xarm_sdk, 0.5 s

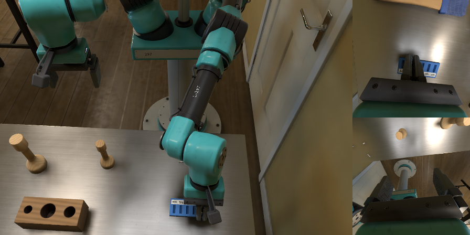R 674 -281 290, 0 0 -100, 0 -100 0, 94. L 909 23 41, 39 -2 -92, -6 -100 0, 4. Camera 1161 -40 773, -61 0 -79, 1 100 -1
right.set_servo_cartesian([673.9, -280.9, 289.5, -180.0, 0.0, 0.0])
right.set_gripper_position(850)
left.set_servo_cartesian([909.3, 23.2, 41.1, 180.0, -23.1, -3.4])
left.set_gripper_position(35)

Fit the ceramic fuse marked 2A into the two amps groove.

right.set_servo_cartesian([673.9, -280.8, 289.5, -180.0, 0.0, 0.0])
left.set_servo_cartesian([908.5, 22.9, 27.9, 180.0, -23.1, -2.9])
left.set_gripper_position(43)
